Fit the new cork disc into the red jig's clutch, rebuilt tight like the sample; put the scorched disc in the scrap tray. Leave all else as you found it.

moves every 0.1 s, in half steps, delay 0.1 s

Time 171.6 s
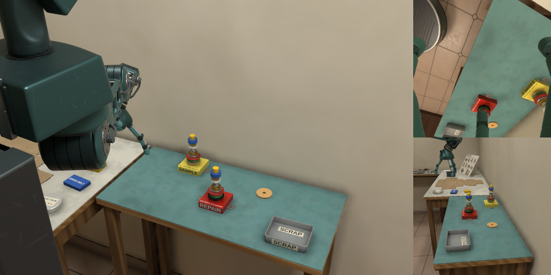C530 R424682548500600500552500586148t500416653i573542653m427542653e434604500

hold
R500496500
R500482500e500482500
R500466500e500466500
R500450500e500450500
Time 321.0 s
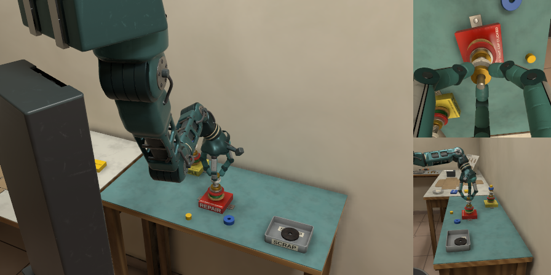C530 R500706548499600500404499472022t500480652i515509652m483510652e470647478

R501498501500624500500i478487486
R501498501500626500500
R501498501501626499500
R503498500506624500500
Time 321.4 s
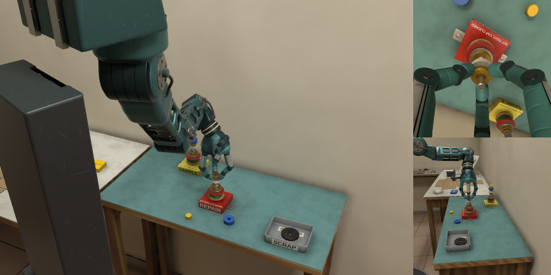C530 R499706548500600501424499565022t500480652i516509652m483510652e474631498

R503498497509624503500
R503498497511624502500
R503498497510626504500
R503498497507626507500
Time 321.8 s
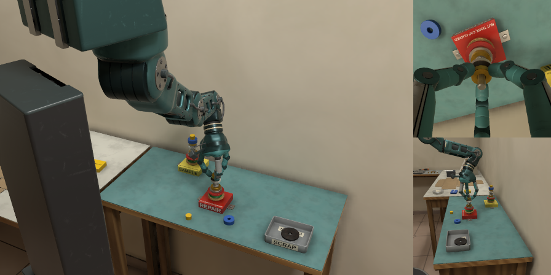C530 R499706548503600506500494600022t500480651i516509652m483510652e482622503

R503498497503626508500
R501498499499624510500
R503500500495624509500
R503500500493626510500
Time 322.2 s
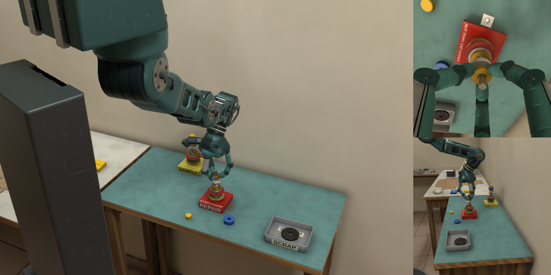C530 R500706548503600505569494572022t500480651i516509652m483510652e487623501

R501500499496626507500
R501500499500626503500
R500498497503626500500
R500498497503626500500
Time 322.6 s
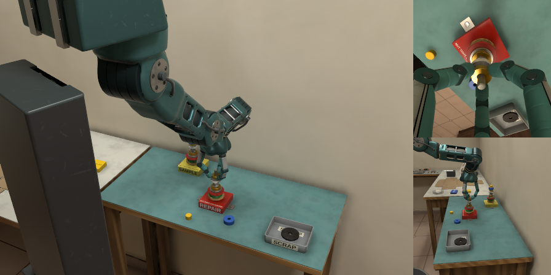C530 R500706548501600498598499482022t500480652i516509652m483510652e487637486

R500500497503626500500
R500498497503626500500
R500498497503624500500
R499498499504620498500
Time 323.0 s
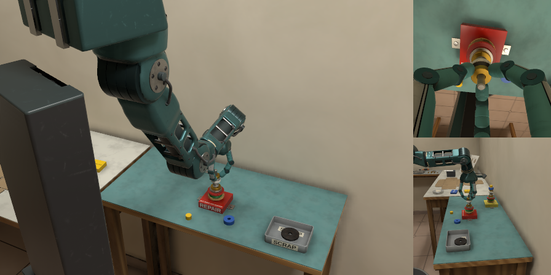C530 R500706548500600498549499413022t500480652i516509652m483510652e479648473

R499498499503600497500
R500498500504574498500
R500498500504544498500
Rt500517491i479487487m521487486
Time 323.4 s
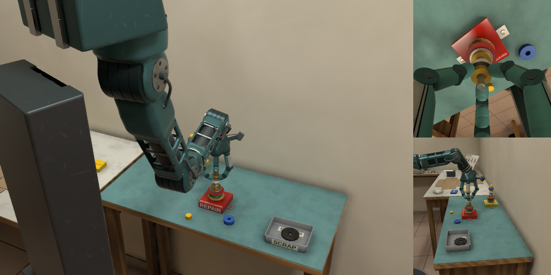C530 R500706548499600500488499401022t500480652i516509652m483510652e474650469

R500498500501504499500t500512494i485490492m515491491
Ri485490492m515491491
Rt500511495i486491493m514491492
Rt500505498i494496497m507496497
Rt500500499i500500499m501500500
R500498500500494500500t500499500i501500500m499500500
R500498500500486500500t500499500i501501500m499501500
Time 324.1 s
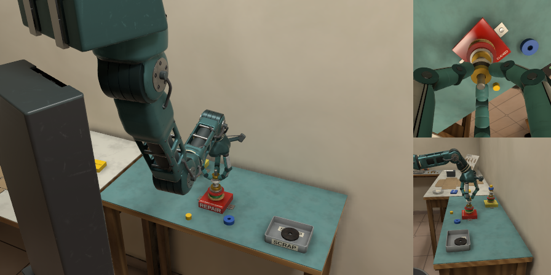C530 R500706548500600500484500401024t500479652i517510652m482510652e474651468

R500500500500456500500t500498500i501501500m498501500
R500500500499420501500t500496500i503501500m497502500
R500500500500394500500
R501500501500382500500t500499500
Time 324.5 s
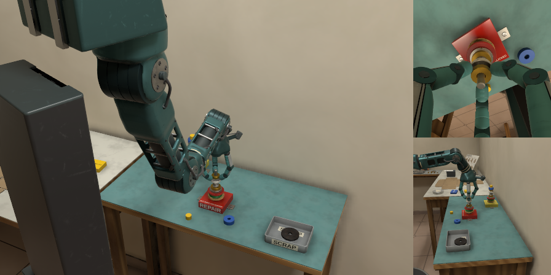C530 R500706547500600499514499401029t500476652i519511652m480511652e476650470

R501500501500376500500i503502500m498501500
R503498503501376501500t500500501
R503498503501376501500
R500500503500376500500t500499500
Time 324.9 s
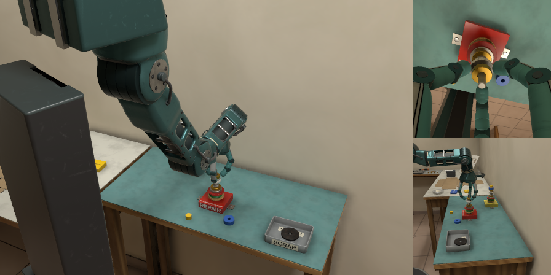C530 R500706548500600500589500454035t500474652i522513652m478513652e486639483

R499498501500376500500
R499498499503376497500
R499498499505376494500
R497500497507376493500
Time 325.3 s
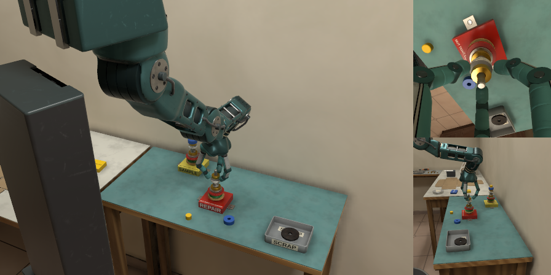C530 R500706548501600501596498529036t500474652i523513652m477513652e489628495

R497500497507376493500
R497500497503376491500
R497500500497376492500
R499500501493376493500
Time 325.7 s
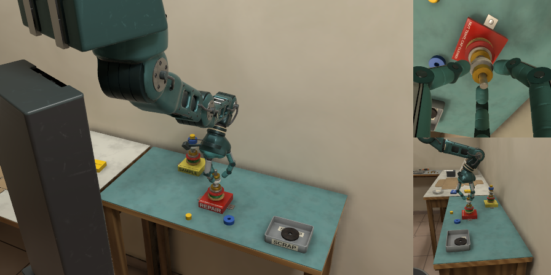C530 R500706548503600508528492596036t500473652i523513652m477513652e483622502

R500500503490376496500
R499500501489376498500
R500500500490376499500
R500500497493378499500
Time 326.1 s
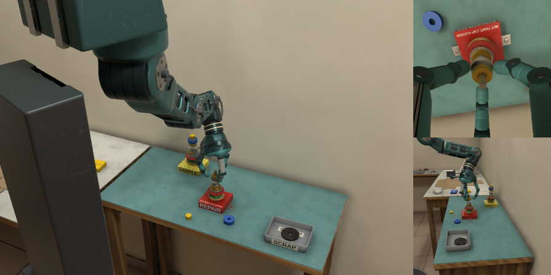C530 R500706548500600502444498583036t500473652i523513652m477513652e475629499

R500500497499376499500
R500500497501376499500
R500500497500376500500
R501500499500376500500
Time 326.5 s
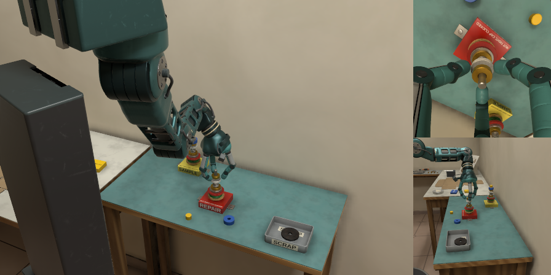C530 R500706548500600500402499521036t500473652i523513652m477513652e471641487

R501500499500378500500
R500502497501380499500
R500500500503394500500
R501500501503418500500
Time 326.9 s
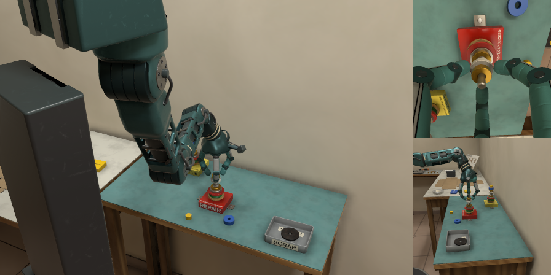C530 R500706548500600500427500432036t500473652i523513652m477513652e471650471

R501500501501448499500
R501500499500476500500
hold
hold
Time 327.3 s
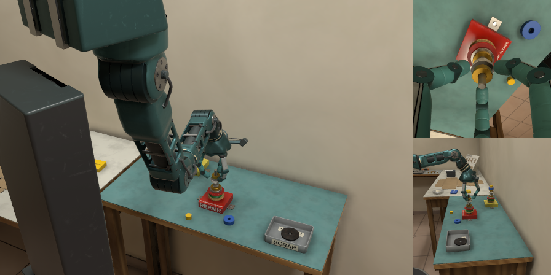C530 R500706548500600500452500412036t500473652i523513652m477513652e472650469

R501502499500500500500
hold
hold
R500500500t500504500i496498500m504498500
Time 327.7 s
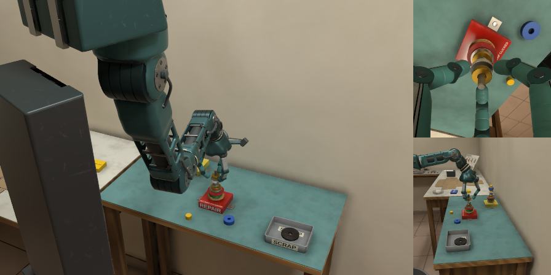C530 R500706548500600500452500412036t500473652i523513652m477513652e472651469

R500500500500502500500
Rt500504500i496498500m504498500
R500500500500504500500t500504500i496498500m504497500
R500500500500508500500t500504500i496498500m504497500
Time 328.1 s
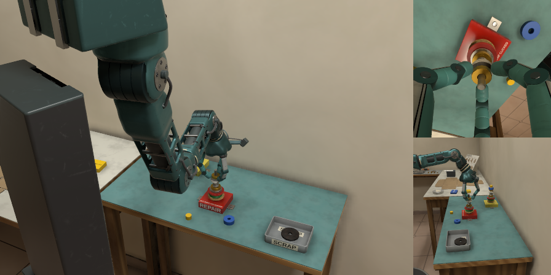C530 R500706548500600500450500413027t500478652i518511652m481511653e472651469

R500500500500518500500t500502500i496498500m500500499
R499500499499552501500t500503499i496497498m505497498
R499500499499588501500t500510495i487492493m515491492
R499500501499612499500t500518491i480488487m523487487
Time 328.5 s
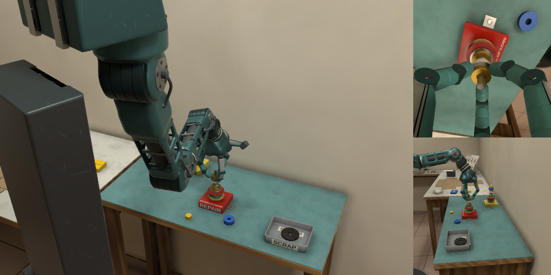C530 R500706548499600500424499435024t500479652i516509652m482510652e470649472

R499500501499622499500t500520490i478487486m524486485
R500498503500624500500
R501498501500624500500
R501498501499624499500t500518491
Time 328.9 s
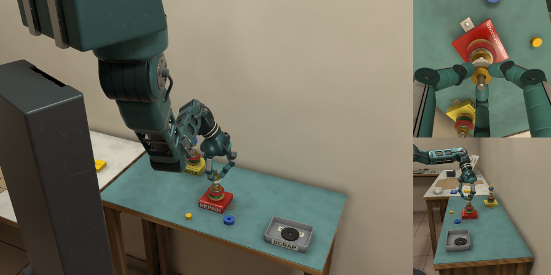C530 R500706548499600500400499505022t500480652i516509652m483510652e470644482

R501498501499624499500
R501498501503624500500
R503498500506624500500
R501498499510626501500
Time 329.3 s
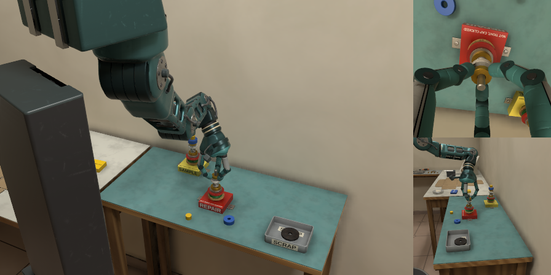C530 R499706548501600502439499579022t500480652i516509652m483510652e474631498

R503498497513626504500
R503498497512626505500
R503498497507624507500
R501498499502624510500
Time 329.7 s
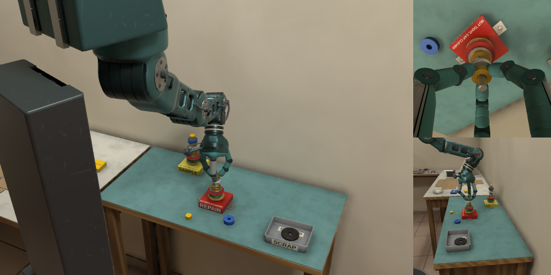C530 R500706548504600507532492594022t500481652i516509652m483510652e484622502

R503498500498626511500
R503498500496626510500
R503498500495626509500
R503498500496626507500
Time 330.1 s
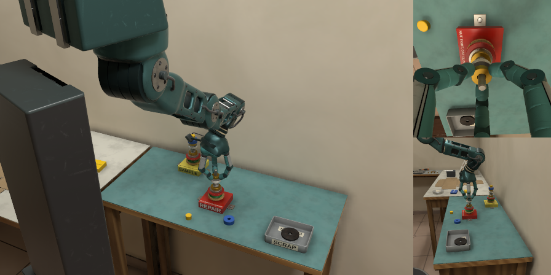C530 R500706548502600501593498536022t500480652i516509652m483510652e489626497

R501498499499626504500
R500498497501626501500i478487486
R500498497503626500500m522486487
R500498497504626498500
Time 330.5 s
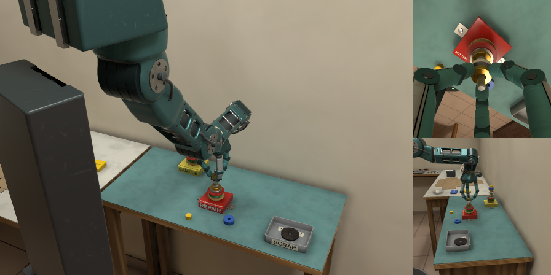C530 R500706548500600498587499451022t500480652i516509652m483510652e485641482

R500498497504626498500
R500498497504624498500i478487486m522486486
R499498499503620500500
R499498499503602500500m522486486
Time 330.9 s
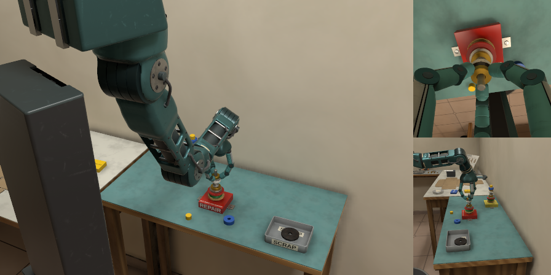C530 R500706548499600498520498402022t500480652i516509652m483510652e477649471

R500498500504576498500i478487486m522486486
R500498500504544498500m522486486
Ri479487486m522486486
R500498500501504499500t500515492i483489489m518488489
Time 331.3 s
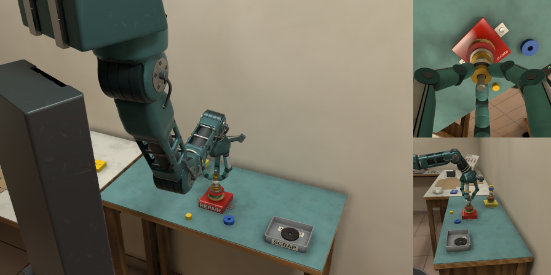C530 R500706548499600500484500401022t500480652i516509652m483510652e474650469

Rt500513494i485490491m515489491
Ri485490492m515489492
Ri485490491m515489491
Ri485490491m515489491
R499498501i485490491m515489491
R499496501i485490491m515489491
Ri485490491m515489491
Ri485490491m515489491
Ri485490491m515489491
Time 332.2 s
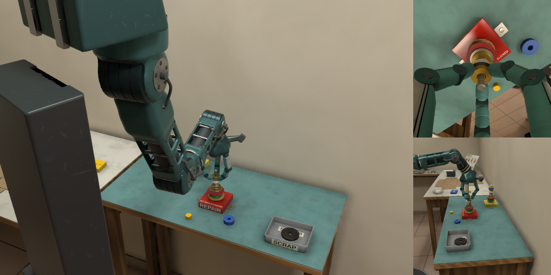C530 R500706548500600500483500401023t500480652i516509652m483510652e474650469

Rt500515493i483489490m517488490
Rt500510496i488492494m511491494
Rt500502499i497498499m503498499
R499496501500496500500t500499500i501500500m499500500
R499498501500490500500t500499500i501501500m499501500
R500500500500474500500t500498499i501501499m499501499
R501500499500438500500t500497500i501501499m498501500
R501500499500406500500t500496500i502501499m497502500
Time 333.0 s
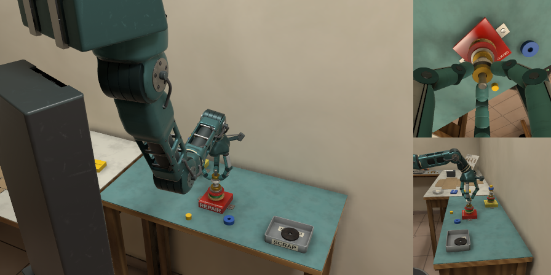C530 R500706548500600500492500400027t500478652i519511653m481511653e474650469

R500500500500386500500t500498500
R501500501500378500500t500499500i503502500m498501500
R501500501500376500500m498501500
R501500501500376500500t500499501
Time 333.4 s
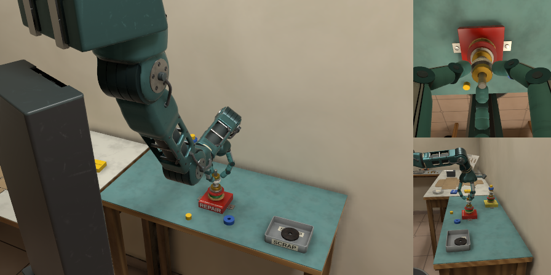C530 R500706548501600500570499428033t500475652i521512652m478512652e483644478

R501500501499376501500
R500498503499376501500
R499498501503376500500
R499500499506376497500
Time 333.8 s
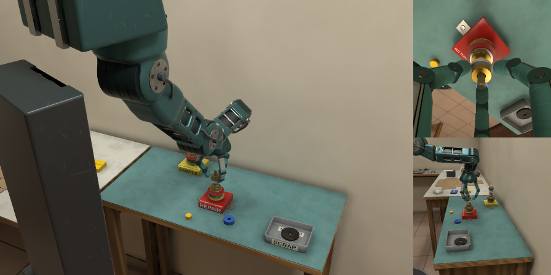C530 R500706548501600500600499497036t500474653i523513652m477513653e488633490

R497500497507376493500
R497498497508376491500
R497500497505376491500
R499500499500376492500
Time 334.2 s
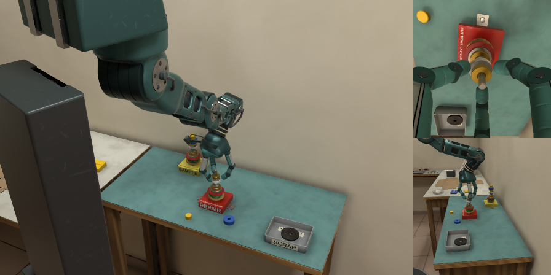C530 R500706548502600507558493581036t500474653i523513652m477513653e486622501

R499500501494376492500
R499500501490376493500
R499500501489376498500
R500500500487376499500
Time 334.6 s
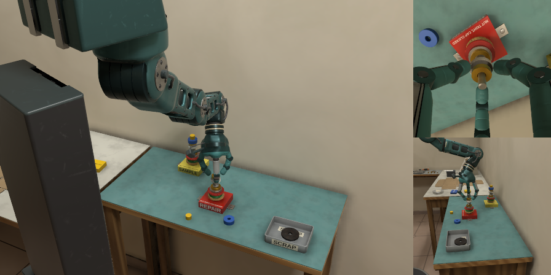C530 R500706548501600505474496597036t500474653i523513652m477513653e478624503

R500500500493376499500
R499500499497376497500
R498500496499376499500
R500500497500376500500
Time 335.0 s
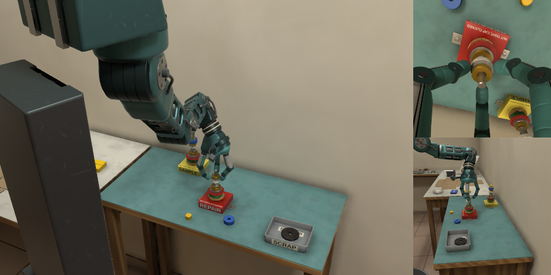C530 R500706548500600500409500542036t500474653i523513652m477513653e471638490

R501502496500378500500
R501502499500378500500
R501500499501378499500
R501498499503382500500
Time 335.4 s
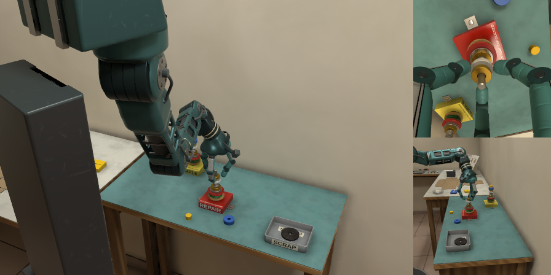C530 R500706548499600499405499468036t500474653i523513652m477513653e470646478

R501500499503406500500
R501500501503432500500
R501500501500462500500
hold
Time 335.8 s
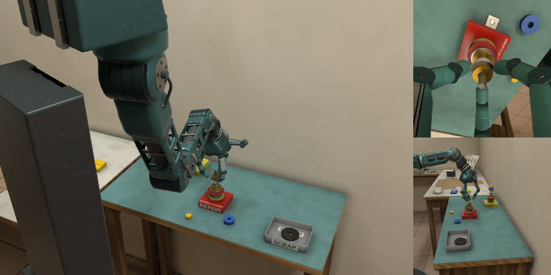C530 R500706548500600501446500416036t500474653i523513652m477513653e471650470

hold
hold
hold
hold
R500502497
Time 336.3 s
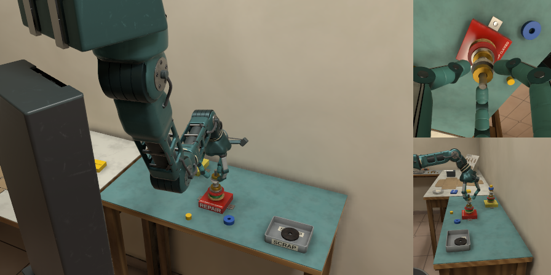C530 R500706548500600500452500412036t500474653i523513652m477513653e472650469

hold
hold
hold
Rt500506500i496498500m505497500
hold
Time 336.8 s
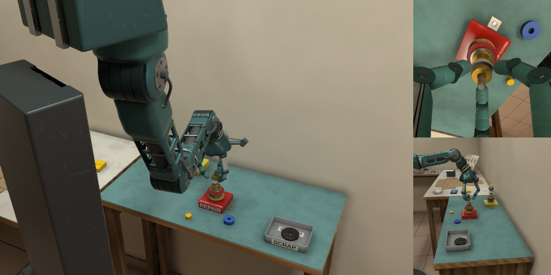C530 R500706548500600500452500412036t500474653i523513652m477513653e472650469

R500500500500502500500t500506500
Rt500501500i496498501m505497500
R500500500500502500500i496498500m502499499
R501500499500502500500i496498500m500500499
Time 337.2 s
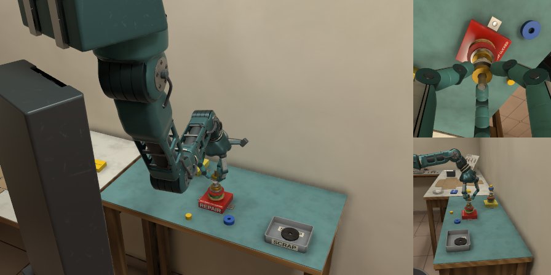C530 R500706548500600500451500413026t500478653i518510653m482510653e472650469

R501500499500504500500t500510496i491495495m510494495
R500500500500504500500t500523489i476486484m526485484
R500500500500508500500t500529484i469482477m534480476
R500500500500518500500i470483478m532481476
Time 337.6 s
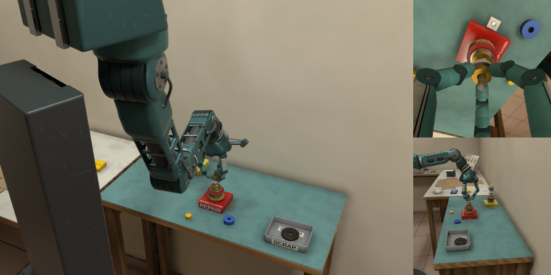C530 R500706548500600500448500415022t500481652i516509652m483510652e471650469

R499500499500546500500
R499498499500574500500m532481477
R499500499500590500500t500528483i469482476m534480474
R500500500500594500500t500531480i466480472m537478470
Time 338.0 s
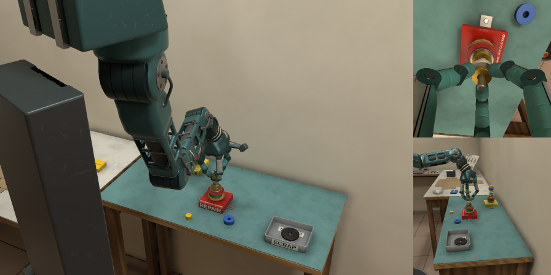C530 R500706548500600501416500446021t500481652i516509652m483510652e470649473

R500498500499594499500t500534477i463479467m540476465
R499498501499594499500t500535476i461478465m542475462
R499498501500594500500m542475462
R500498500500594500500t500533478i464479468m540476465
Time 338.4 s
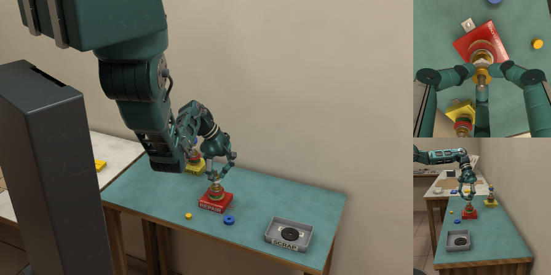C530 R500706548500600500400500501021t500482652i515509651m483510652e470645481

R501498501499594501500i463479468m540476465
R501498501499594501500t500529483i468482475m536479472
R501498501500594500500t500526485i471484479m532480477
R501498501501592499500t500529482i467482474m536478472
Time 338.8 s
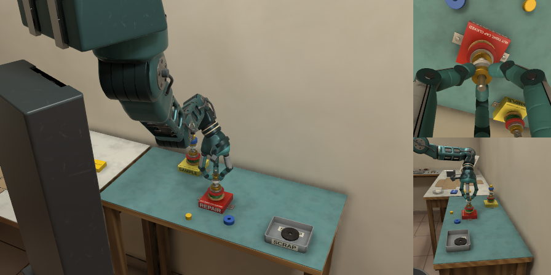C530 R500706548500600500427500568021t500482652i516509651m483510652e474631497

R501498499503578500500t500532479i464480469m539477467
R501498499506558500500t500535476i461478464m541475462
R501498499506532500500i460478464m541475462
Ri461478464m541475462
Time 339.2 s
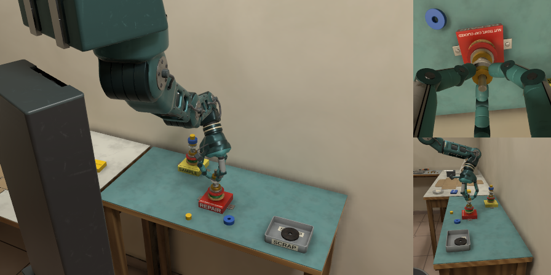C530 R500707547501600502460498592021t500483651i516509651m483510652e477624503

Rt500533477i460478464
hold
hold
Rt500532478i460478464m542475462
R501498501501510499500
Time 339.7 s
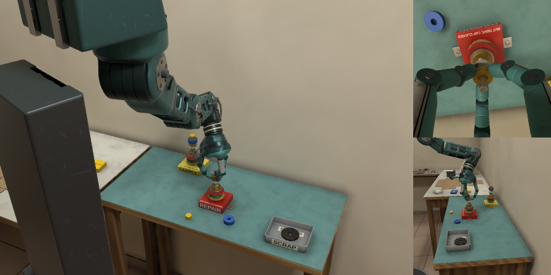C530 R500707547501600503461498592020t500483651i516509651m483510652e478625502

R501498501503522500500i460478464m542475462
R501498501504530501500i460479464m542475462
R501498501506534500500t499532479i460479464
R501498501504528498500i460479464m542475461
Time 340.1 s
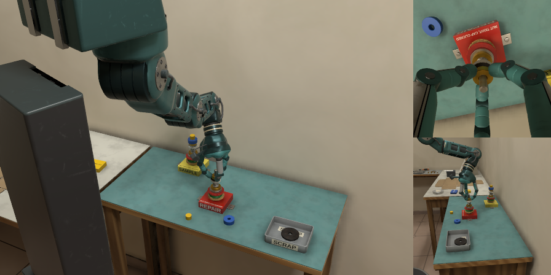C530 R500706547502600505477496597021t500483651i516509651m483510652e479624502

R501498501503516500500t499532479i459479464m542475460
Ri458478463
R499498504t499530480i458478463
Rt499530480i458479463
Rt500516491i475488485m525485484
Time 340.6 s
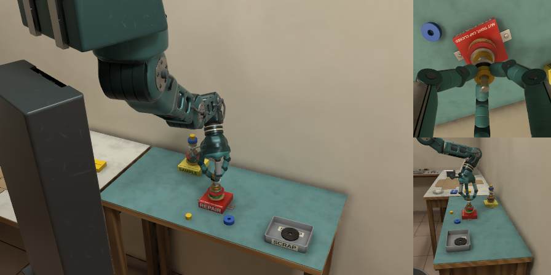C530 R500707547502600506482495598020t500484651i517510652m483510652e479624502

Rt500501500i499500500m501500500
Rt500499500i501500500m499500500
Rt500499500m499501500
R497500503500500500500t500499499i500500499m499501499
R499500501t500499499i501501500m498501500
